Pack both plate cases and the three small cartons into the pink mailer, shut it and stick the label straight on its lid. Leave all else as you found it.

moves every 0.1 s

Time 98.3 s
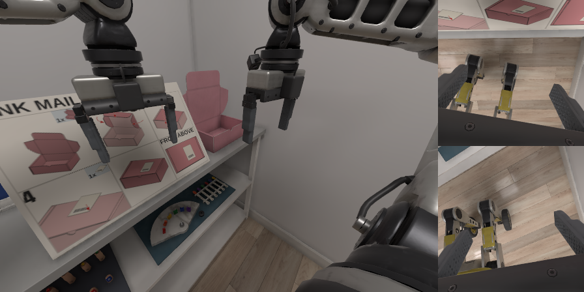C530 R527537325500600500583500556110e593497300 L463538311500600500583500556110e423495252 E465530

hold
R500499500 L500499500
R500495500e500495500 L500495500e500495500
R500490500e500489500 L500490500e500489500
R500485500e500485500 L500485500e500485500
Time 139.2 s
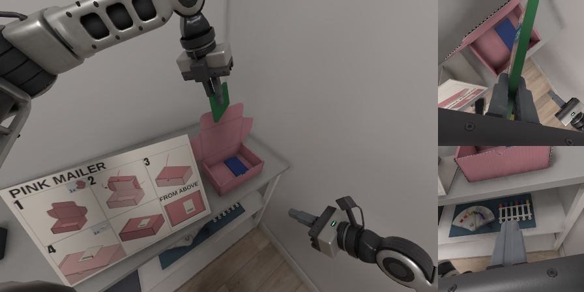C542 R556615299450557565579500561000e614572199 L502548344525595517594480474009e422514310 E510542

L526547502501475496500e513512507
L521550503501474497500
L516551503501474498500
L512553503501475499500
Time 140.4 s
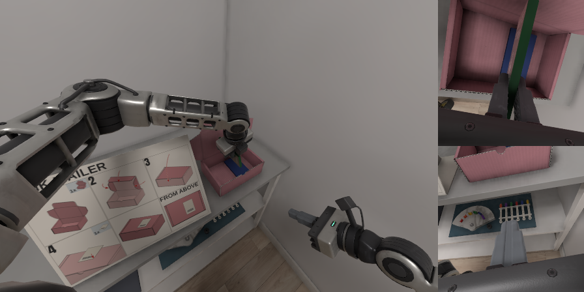C542 R556615299450557565579500561000e614572200 L514600347506594534582476552009e441535316 E510542

hold
L500518502
L499536503
L498543503
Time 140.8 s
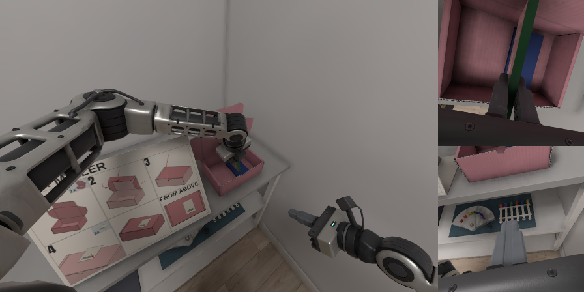C542 R556615299450557565579500561000e614572200 L514608348506594534582476552009e442539316 E510542

L499540503e506519498
L499535502
L499528502
L499520502
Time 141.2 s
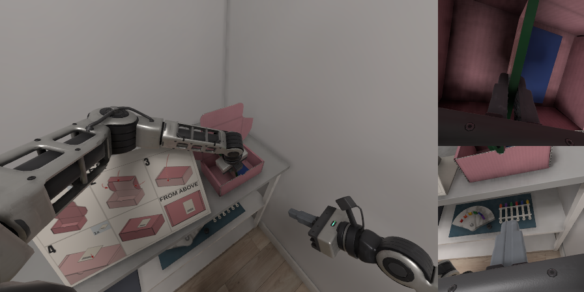C542 R556615299450557565579500561000e614572200 L513625349506594534582476552009e444547314 E510542

L500513501501500500510
L500506500501500500509
hold
hold
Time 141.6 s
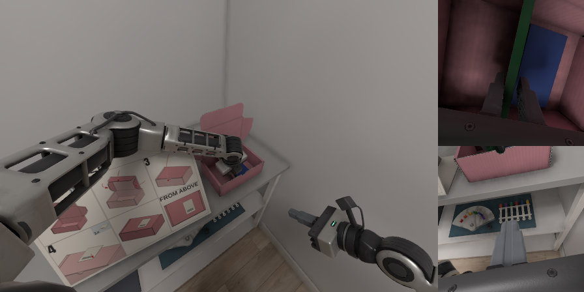C542 R556615299450557565579500561000e614572200 L514627349506594535582476552018e445549314 E510542

L499500500500500500504
L494499498499500502500
L490498496498500503512
L489498496498500504500
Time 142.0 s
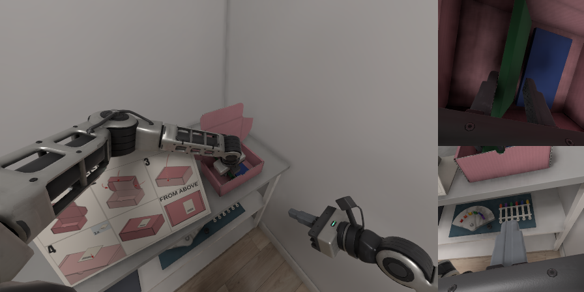C542 R556615299450557565579500561000e614572200 L511626348503594533583479552034e444549314 E510542

L489500497498500506512
L490503499498500507500
L491506500497499507512
L493510501497499507500
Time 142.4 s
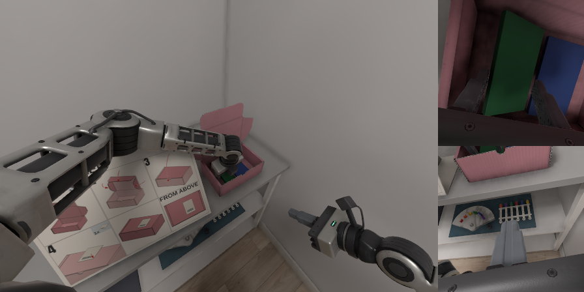C542 R556615300450557565579500561000e614572200 L506628348493595529584490554058e445548314 E510542

L495512502498500507508
L496510502497500507500e514502499
L496506502497500506504
L497502501
